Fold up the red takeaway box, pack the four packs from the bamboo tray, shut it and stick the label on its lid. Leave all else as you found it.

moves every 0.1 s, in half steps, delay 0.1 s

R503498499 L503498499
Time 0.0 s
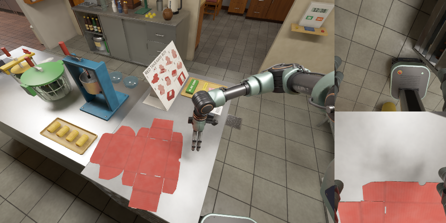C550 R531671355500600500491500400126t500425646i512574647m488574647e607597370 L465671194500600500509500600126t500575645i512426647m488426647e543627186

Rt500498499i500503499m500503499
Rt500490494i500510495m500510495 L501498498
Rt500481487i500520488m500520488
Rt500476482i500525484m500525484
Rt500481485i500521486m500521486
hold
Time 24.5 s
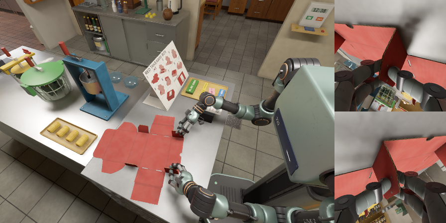C550 R511687370439564453520455413000t500492645i512508646m488508646e624672386 L500686316461564566451545426000t500505645i512490646m488490646e600672265

R480490502494500463500 L480490502492500462500
R479492504494500463500 L481490505494500463500
R479494504492498462500 L478492506494500461500
R478496502491498464500 L477494503494502463500
R478496502494500463500 L477496503494502463500
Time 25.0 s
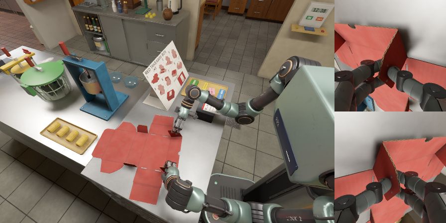C550 R505685370464578448503446416000t500493644i512509646m488508646e601670387 L495685317486578561468555422000t500505644i512490646m488490646e577670267

R477498503494500463500 L477498503494500461500
R477502503492500462500t500511495m500488495 L476500505493500460500
R477504503493500465500 L476502505494500463500
R477508503493500465500 L476506505494500463500
R472516504494500467500 L474514505494500467500t500489495i500512495m500513494
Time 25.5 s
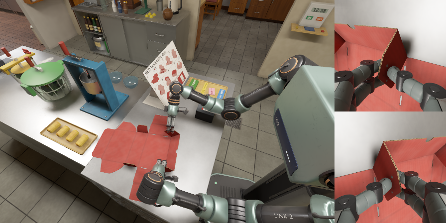C550 R499685372491582443484443420000t500494644i512509647m488508646e581661388 L489685318514582556488558419000t500505644i512489646m488489646e556661269

R465528505495500470500 L469524507495500476500
R465540505497500481500t500509496i500487494m500486494 L469536507497500486500
R467550506 L469546507
R478540502t500505498i500485493m500484492 L478538506t500493497i500514494m500515493
R491516501500502500500
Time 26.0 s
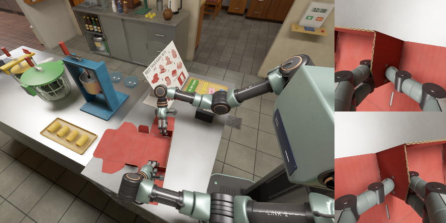C550 R491693373507580440474444422000t500497642i512510647m488510648e565650389 L480693319528580553497556417000t500502643i512488647m488488647e542651271

L502506501
hold
Rt500504499 Lt500495498m500515493
R503506499t500502500i500493497m500492497 Lt500498499i500507497m500507497
R503504499t500499500i500501500m500501500 L504502502t500501500i500500501m500499500
R504502500t500498500i500502500m500502500 L504500500t500502500i500498500m500498500
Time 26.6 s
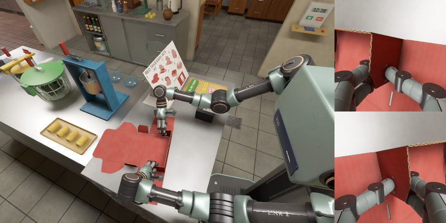C550 R490693373507580440473444422000t500497642i512510647m488510648e564648389 L480693319527580554497556418000t500502642i512488647m488488647e541650271

R505498498t500497501i500503500m500503500 L506496500t500503501i500497500m500497500
R513484499501500503500t500496500i500503499m500503499 L514484497t500504500i500497499m500497499
R524464499t500488502i500508500m500508499 L525466493t500514501i500492499m500492499
R528448501503500510500t500481503i500510500m500511499 L524446488503500510500t500520502i500489500m500489500
R521436502503500523500t500485503m500509500 L515432489504500521500t500516502i500493500m500493500
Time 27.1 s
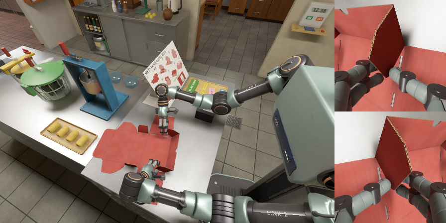C550 R493689373505581441474444421010t500489643i512516647m488517647e567651389 L483688319527580554496556418012t500511643i512482647m488482646e544652270

R498440506505500530500m500505500 L490436494505500526500t500509502m500497500
R468452510505500530500t500497501 L458454502505500526500t500503501
R433472516505500524500 L426474511504500521500
R410490519504500517500t500499500 L407492516503500514500t500501500
R404500519501500513500t500499500 L404502517504500512500
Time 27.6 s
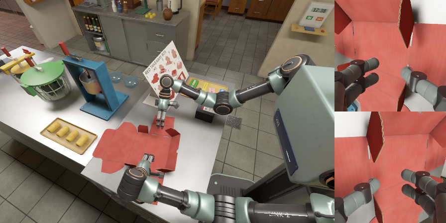C550 R485677376486582445487443419030t500477645i512523647m488523647e569652391 L472677319510582557484558420030t500523645i512477647m488477647e543652270

R411502517502500512500 L412502514502500512500
R422506516504500512500 L426506513502500512500
R437518511503500514500 L442518511502498512500
R456534506503500514500 L462536508502498512500
R478544502503502514500 L482544506501500509500
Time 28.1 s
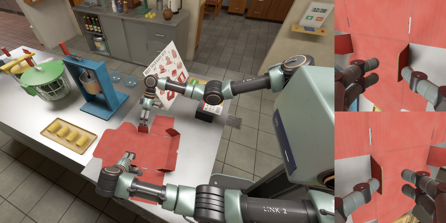C550 R463681380478581445494443418030t500476645i512523647m488523647e554635392 L451680323502581558479557421030t500524645i512477647m488477647e529634272

R496540498504502512500 L498540504501500507500
R505524498 L504522500
hold
R503498497500500500500
hold
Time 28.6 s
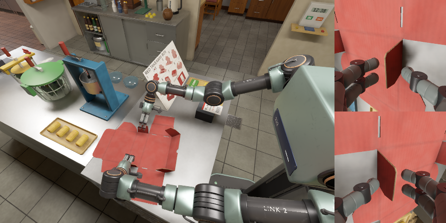C550 R461687380472580447497444417030t500476645i512523647m488523647e555636392 L449687324499581559477557421030t500524645i512477647m488477647e528633272

R503498499
hold
L504496500
R506496500 L507496499
R506496500 L507496499
hold
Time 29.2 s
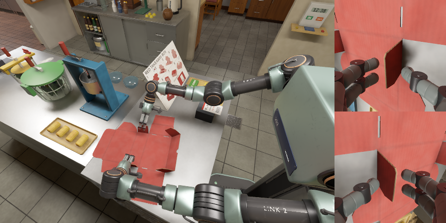C550 R461688380472580447497444417030t500476645i512523647m488523647e555636392 L449687324499581559477557421030t500524645i512477647m488477647e528633272

L504496500
hold
Rt500502500i500496499m500496499 Lt500498500i500503500m500502500
R503496497t500505500i500494499m500494499 Lt500496500i500505500m500505500
Rm500494500 L504496502i500505500
R502498496t500505500i500495500m500495500 L501496503t500496500i500505500m500505500
R502498496t500505500i500496500m500496500 L501496503t500496500i500505500m500505500
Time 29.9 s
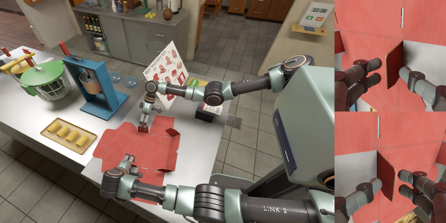C550 R461687380472580447497444417021t500480645i512518646m488518647e555636392 L450687324499581559477557421023t500521645i512481647m488481647e529634272

R502496496t500505500i500496500m500495500 L503498503t500496500i500505500m500505500
R502496496t500505500i500495500m500495500 L503498503t500496500i500505500m500505500
R502496496t500505500m500495500 L501496503t500496500i500505500m500505500
R502498496t500505500i500496500m500495500 L501496503t500496500i500505500m500505500
R501498498t500505500i500495500m500495500 Lt500496500i500505500m500505500
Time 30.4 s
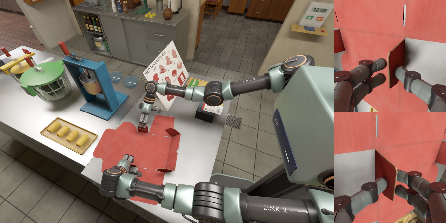C550 R460687379472580447497444417008t500487645i512512646m488512647e554635391 L449687325499581559477557421010t500515645i512488647m488487647e528632273

Rt500505500i500495500m500495500 Lt500496500i500506500m500505500
Rt500502500i500495500m500495500 Lt500496500i500506500m500505500
Rt500502499i500499499m500498499 Lt500496501m500505500
Rt500508496i500495497m500494497 Lt500498499i500502498m500501499
Rt500513493i500491495m500491495 Lt500493496i500506496m500505497
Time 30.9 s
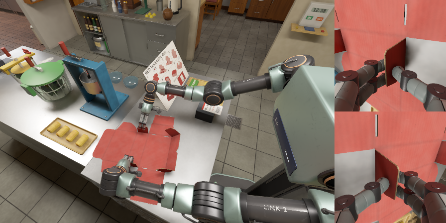C550 R460687379472580447497444417002t500490646i512509647m488508647e554635391 L449687325499581559477557421001t500511646i512493648m488493647e527631273

Rt500515492i500489495m500489495 Lt500488493i500510494m500509495
R510494497501500503500t500514493 L512496498500500506500t500486493i500512495m500510495
R518490494501500507500 L522492498501500513500t500487494
R525488493501500509500 L531492498504500517500
R525488491503500519500 L531492498505500524500
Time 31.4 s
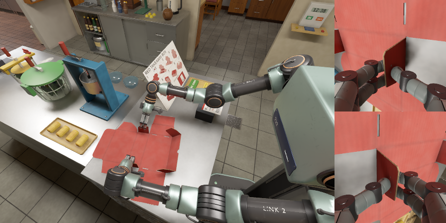C550 R461687379471580448498445417000t500492644i512508646m488507646e556639391 L450687325495581559474556421000t500509644i512494646m488494646e532638273

R525492491505500530500 L529494499506502533500
R525496491506500537500 L526494500508502538500
R525494493506500537500 L527494498508500538500
R525496491506500537500 L527498498508500538500
R525498491506498537500 L527500498508500538500
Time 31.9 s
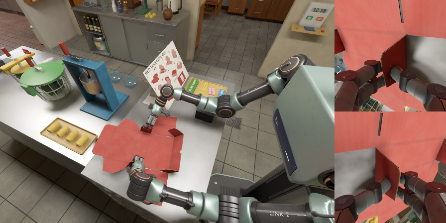C550 R467685377448571452513451414000t500492644i512508646m488507646e573656388 L458685324470572563457549424000t500509644i512494647m488494646e550657271

R523502490506498539500 L525502497508500538500
R523504490506500539500 L527504498508502538500
R528506490506500533500 L529508499508502534500
R531510489505500526500 L533512498506500526500
R532518490500500506500 L534522497502500505500t500490495i500512494m500511495
